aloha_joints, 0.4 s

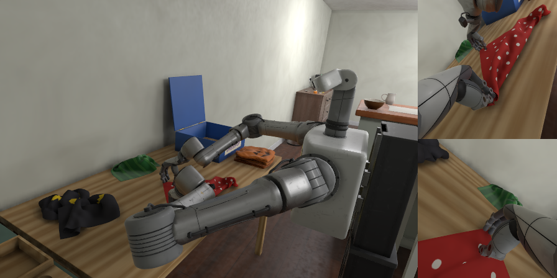R joints 76 40 -89 96 40 -64 90, 736 -70 800, 3 0 -100, 100 0 3, 35, tips 14 25 134, 25 76 135, 6 77 136, -11 77 131. L joints 54 68 -75 139 34 -57 60, 511 157 817, 0 0 -100, -82 58 0, 0, tips 18 -49 133, 28 -56 136, 5 -50 135, -11 -52 131. Torso joints 624. Base. Camera -2 921 1426, 45 -84 -31, -87 -50 7
[0.939, 1.195, -1.317, 2.424, 0.599, -1.001, 1.052, 0.00, 0.018, -0.049, 0.133, 0.028, -0.056, 0.136, 0.005, -0.050, 0.135, -0.011, -0.052, 0.131, 1.330, 0.693, -1.561, 1.677, 0.699, -1.119, 1.571, 0.34, 0.014, 0.025, 0.134, 0.025, 0.076, 0.135, 0.006, 0.077, 0.136, -0.011, 0.077, 0.131, 0.624, 0.000, 0.000, 0.000]

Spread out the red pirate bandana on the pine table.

[0.940, 1.195, -1.318, 2.424, 0.599, -1.002, 1.053, 0.00, 0.023, -0.085, 0.111, 0.017, -0.028, 0.122, 0.005, -0.038, 0.128, -0.011, -0.052, 0.131, 1.325, 0.692, -1.562, 1.675, 0.693, -1.117, 1.573, 0.35, 0.014, 0.025, 0.134, 0.025, 0.077, 0.135, 0.006, 0.077, 0.135, -0.011, 0.078, 0.131, 0.624, 0.000, 0.000, 0.000]
